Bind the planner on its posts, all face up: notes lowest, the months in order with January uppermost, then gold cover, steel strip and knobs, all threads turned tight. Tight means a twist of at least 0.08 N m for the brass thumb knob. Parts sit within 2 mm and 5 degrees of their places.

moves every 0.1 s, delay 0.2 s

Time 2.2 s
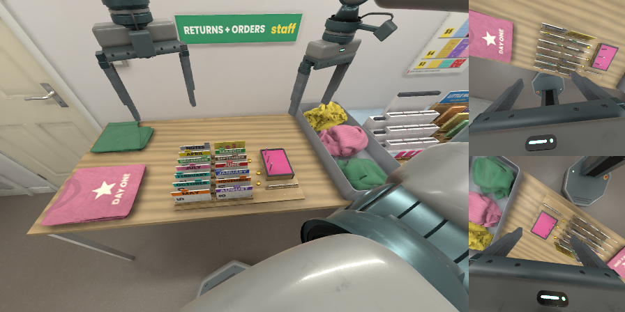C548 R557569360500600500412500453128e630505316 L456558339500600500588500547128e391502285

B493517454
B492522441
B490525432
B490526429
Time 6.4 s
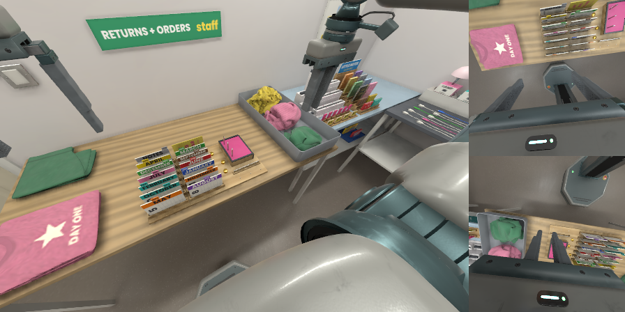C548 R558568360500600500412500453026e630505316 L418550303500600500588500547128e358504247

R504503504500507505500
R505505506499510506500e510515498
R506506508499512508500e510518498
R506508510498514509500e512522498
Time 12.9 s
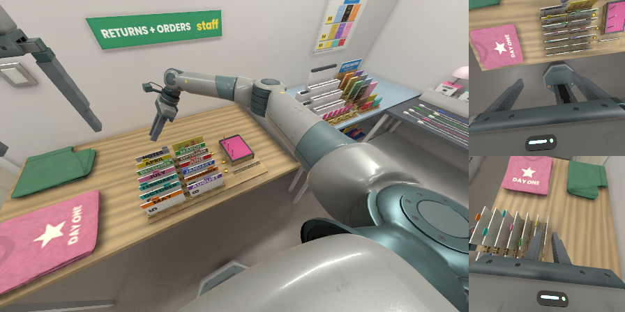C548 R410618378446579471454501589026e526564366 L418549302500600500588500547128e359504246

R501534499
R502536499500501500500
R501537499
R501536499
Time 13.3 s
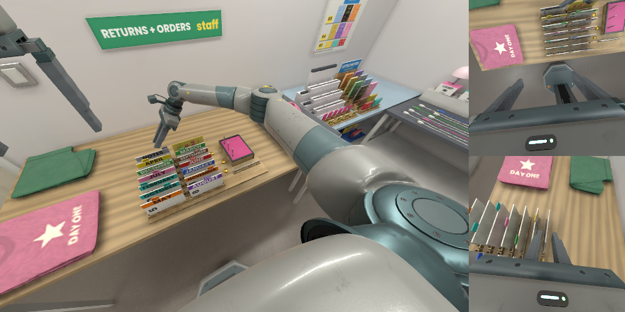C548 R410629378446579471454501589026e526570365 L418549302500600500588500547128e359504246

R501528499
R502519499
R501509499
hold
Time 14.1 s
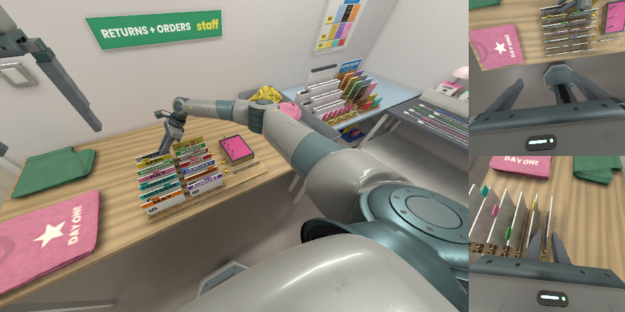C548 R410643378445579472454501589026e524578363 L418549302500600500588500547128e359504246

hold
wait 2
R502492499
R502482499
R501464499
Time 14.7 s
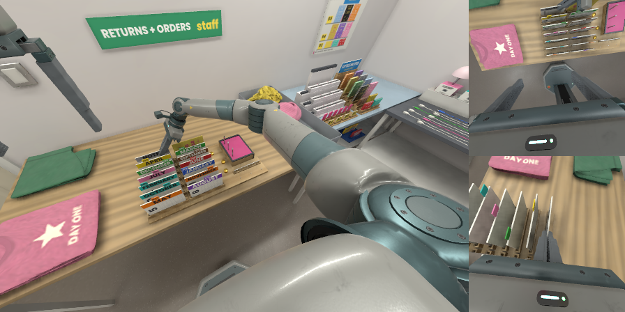C548 R410643378445579472454500589003e525578363 L418549302500600500588500547128e359504246

R501448499499500500500
R501436499498501501500
R503433499496503501500
R504436499491507503500
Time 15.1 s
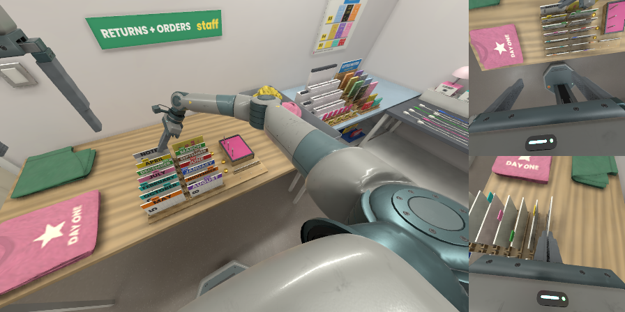C548 R410635378445579472455500589003e526574364 L418549302500600500588500547128e359504246

R506442499487511504500
R511449500483514505500
R517456500482515505500e531493505
R533468503482515505500
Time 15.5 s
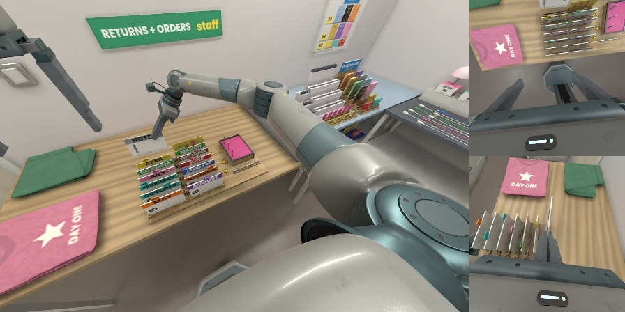C548 R411614378442576470460506592003e529565367 L418549302500600500588500547128e359504246

R548480505483515505500
R562492507484514505500
R569498509484514505500
R571499509484513505500
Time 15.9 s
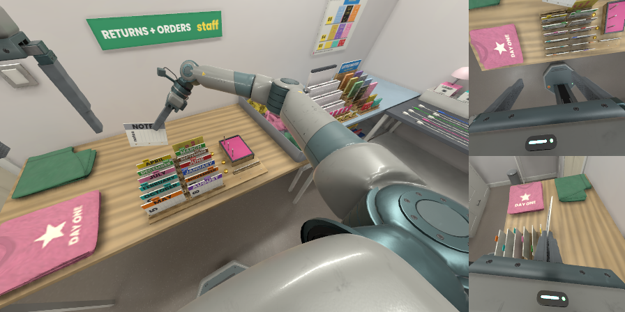C548 R422603379432565467477524594003e550566369 L418550302500600500588500547128e359504246

R572501509484513505500
R571500509484513505500
R571501509484514505500
R571500510484514505500
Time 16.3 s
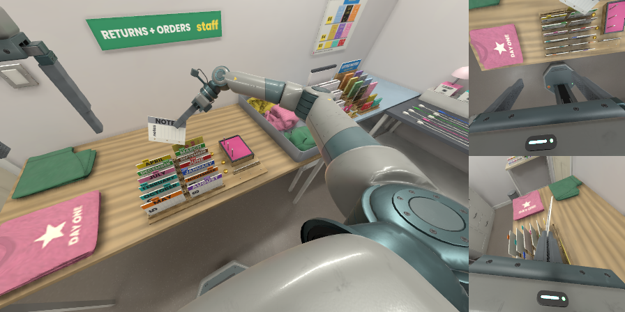C548 R441603382424556467489538592003e568570367 L418550302500600500588500547128e358504246

R571501509484513505500e564507474
R568502510484513505500
R563503509484514505500
R552507508483515505500
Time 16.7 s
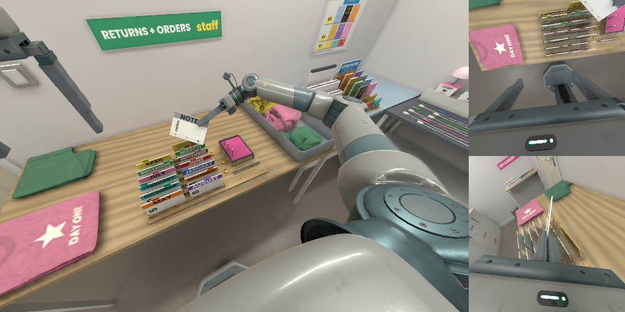C548 R464604386416547471500553585003e592574359 L418550303500600500588500547128e358504246

R541512506482515505500
R532515505481515505500
R527518506481516505500
R526518506482516505500
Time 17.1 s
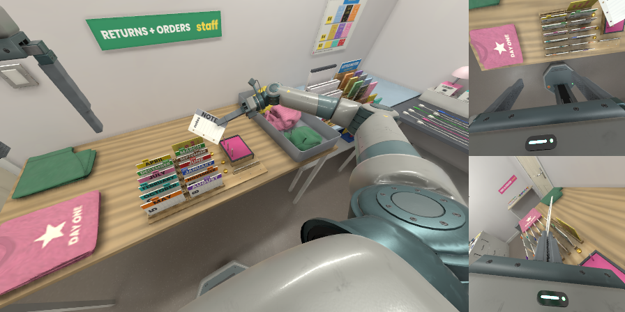C548 R482606389410537477510568572003e608576350 L418550303500600500588500547128e358504246

R526518505482516506500
R527518505482516506500
R526519505481517506500
R526519506481517505500
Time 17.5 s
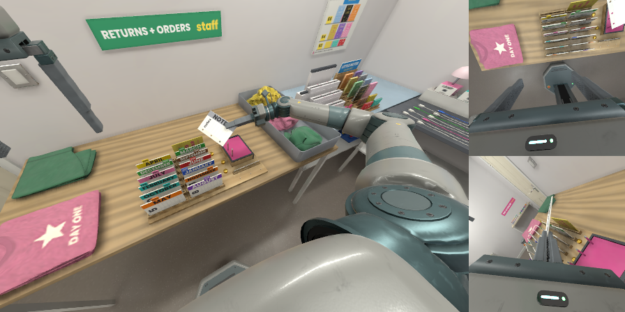C548 R491612391405528487517582554003e617578343 L418550303500600500588500547128e358504246

R526519506481517505500
R526519506482516505500
R527520506482516505500
R526520506483516505500
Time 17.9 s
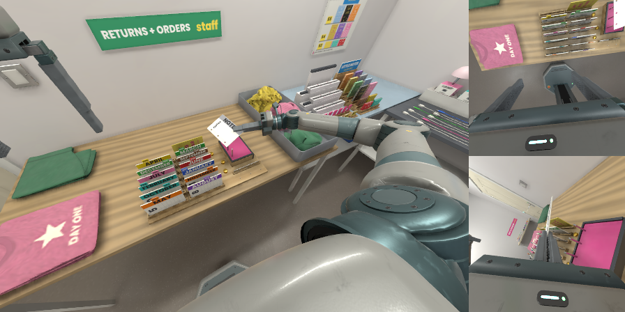C548 R499618394402520500519593532003e623580336 L418550303500600500588500547128e358504247

R524520505484515505500
R518520504488511504500
R511520502
R504517500497503501500
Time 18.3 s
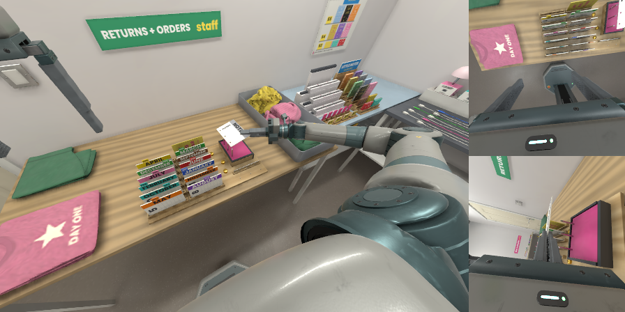C548 R508625396402516514518598510003e629581330 L418550303500600500588500547128e358504247

R501514499
hold
R500503499
hold
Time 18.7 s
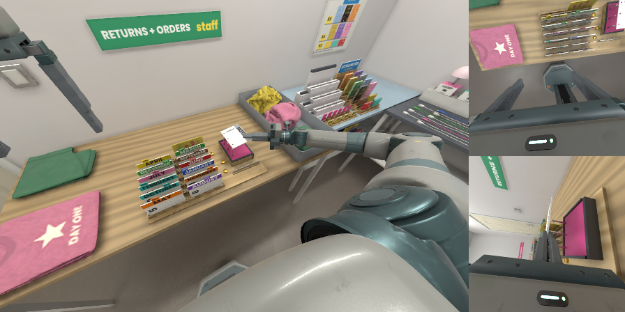C548 R510631397403515518516599502003e629584329 L418550303500600500588500547128e358504247

hold
hold
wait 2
R499498498
R498498498
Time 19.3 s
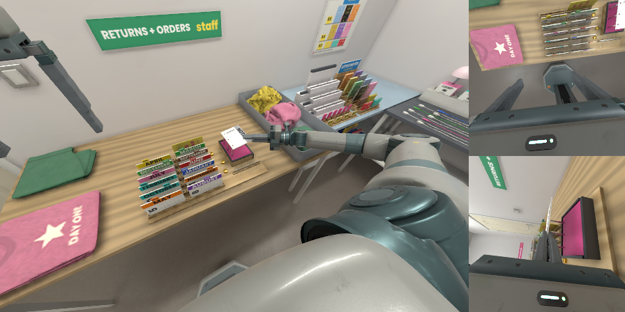C548 R511633397403516519516599502003e629585329 L418550303500600500588500547128e358504247

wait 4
R499499498
R499500498
R498502498
R498504498
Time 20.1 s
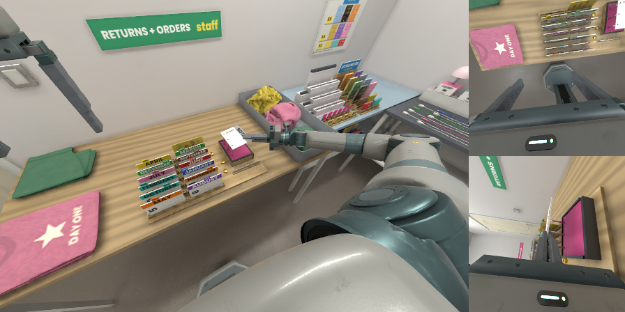C548 R510633397403516519516599502003e629585329 L418550303500600500588500547128e358504247

R499508498
R499511498
R500513498
R500512499e494506504
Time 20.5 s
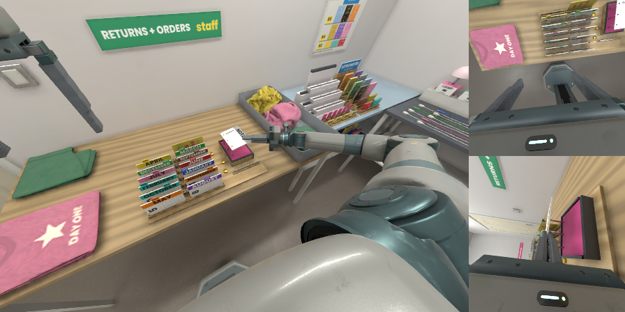C548 R510634397403516518516599502003e628586329 L418550303500600500588500547128e358504247

R500508499500500500500e496503503
hold
hold
hold
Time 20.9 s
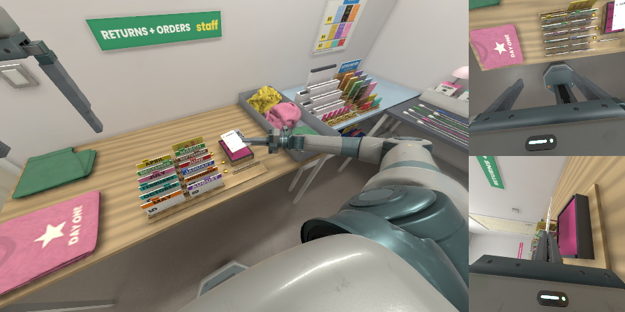C548 R510638397403515518516599502003e627588329 L418550303500600500588500547128e358504247

hold
R499507499501500498500
R499515499502500496500
R499522498503500495500
R499523498503499494510
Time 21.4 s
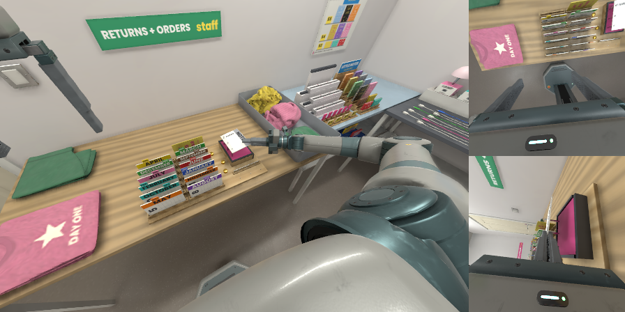C548 R510639397403516518517599502003e627588329 L418550303500600500588500547128e358504247

R499517498
hold
hold
R500500497
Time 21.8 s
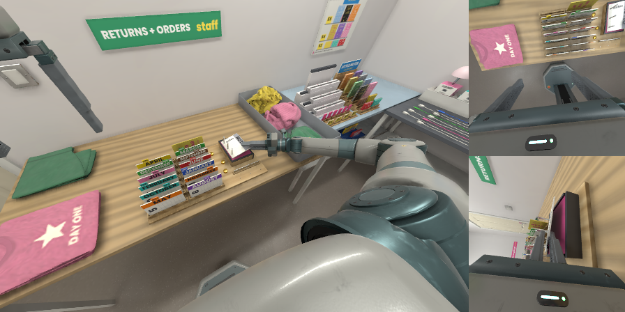C548 R509646396404521518522597505013e625590330 L418550303500600500588500547128e358504247

R504498492
R509497485
R516496476
R520494468501500500500
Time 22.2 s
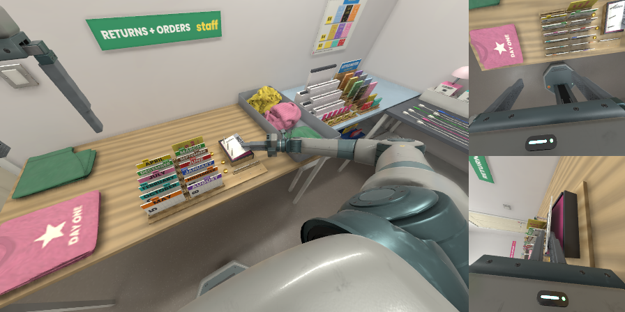C548 R510647396404521518523597506013e625591330 L418550303500600500588500547128e358504247

R519490466503498499500
R515484470506495498506
R506476477511490497500
R498470483515486496504
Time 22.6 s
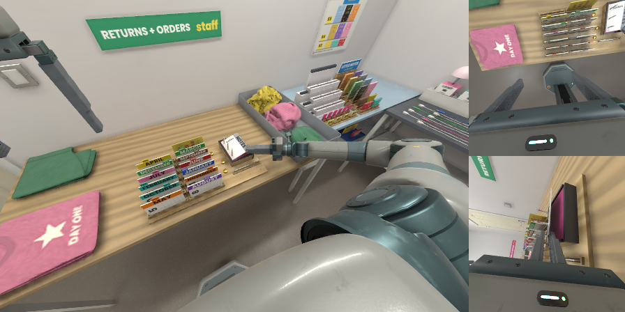C548 R515646388404522518523597506013e631586325 L418550303500600500588500547128e358504247

R492466488517483495500
R490465489518482495503
R483468489518482495500
R474473488518482495500
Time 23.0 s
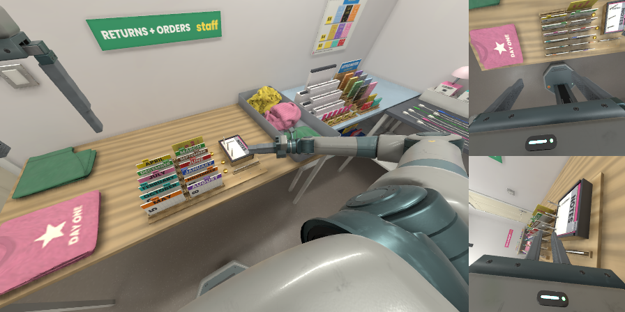C548 R516638382403524509525594523023e634579324 L418550303500600500588500547128e358504247

R459480487518483495500
R446485486518483495500
R437489484519483495500
R433490485519482494500
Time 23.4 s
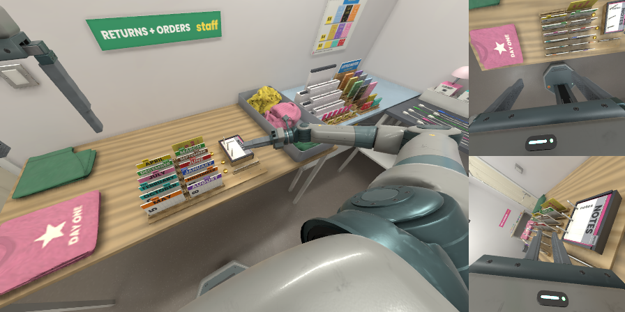C548 R509629379404529495523586546026e631577329 L418550303500600500588500547128e358504247

R433492484519483494500e453510540
R433492484519483494500
R434492484518483495500
R434492485518483495500
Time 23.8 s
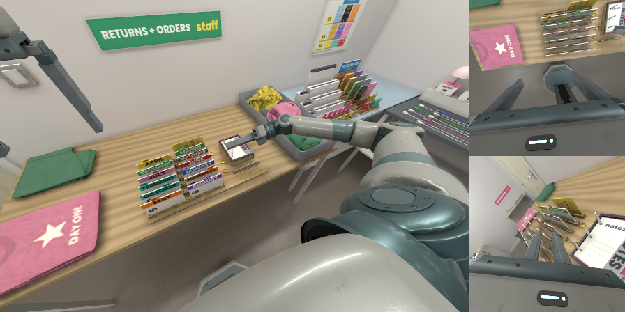C548 R488626374408536483517573566026e619582339 L418550303500600500588500547128e358504247

R436493486518483494500
R439495487519483494500
R445497488519483494500
R452501489519483495500
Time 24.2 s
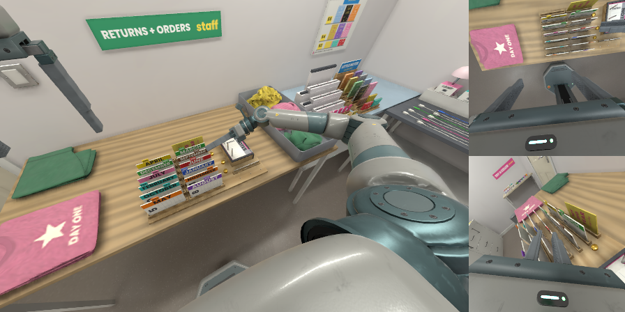C548 R467624369415545474506557582026e602583352 L418550303500600500588500547128e358504247

R456503490519483495500
R459505491519483495500e444490520
R459505491518483495500
R460506491518483495500
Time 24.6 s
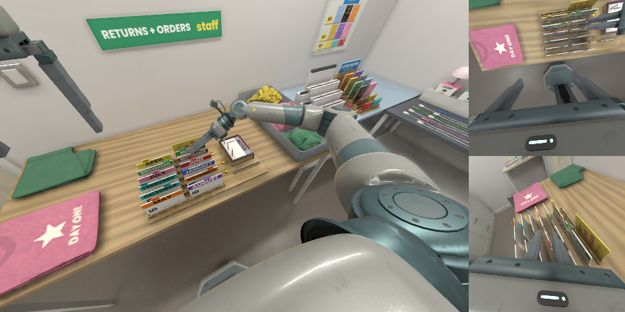C548 R451624366423556469492539592026e584582360 L418550303500600500588500547128e359504246

R460506491518483494500
R460505492519483494500
R460505492519483495500
R461507492518484495500
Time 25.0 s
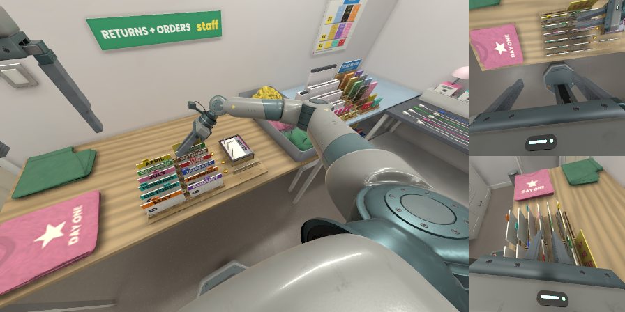C548 R438626363433566468475521595026e566578365 L418550303500600500588500547128e359504246

R465516492515487496500
R470525492511490497500
R480535493
R489539495
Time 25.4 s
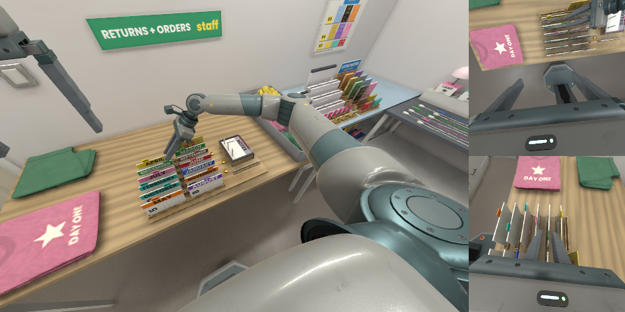C548 R424630361443577470458504591026e545575367 L418550303500600500588500547128e359504246

R496533497
R500523498501500500500
R500511499
hold
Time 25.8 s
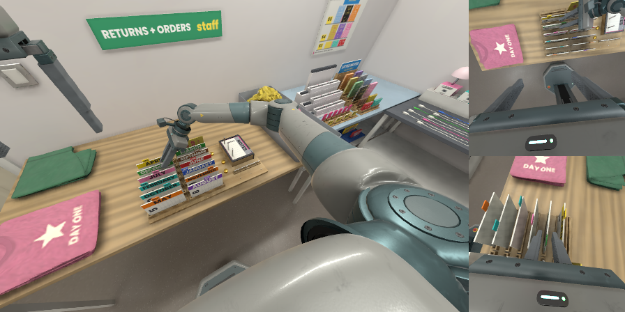C548 R420640359445578471454501589026e541580366 L418550303500600500588500547128e359504246

hold
R501499499500500500474
hold
hold
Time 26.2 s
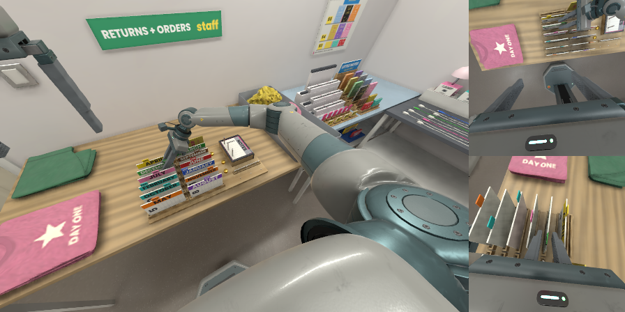C548 R419643359445579472454500589026e540581365 L418550303500600500588500547128e359504246

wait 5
R502499499
hold
hold
R502492499
R502483499
